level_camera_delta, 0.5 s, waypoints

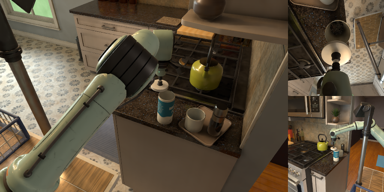R 70 507 699, 0 100 0, -43 0 -90, 0. Camera 691, 0 63 77, 100 0 0

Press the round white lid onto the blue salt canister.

R530503469500500500500
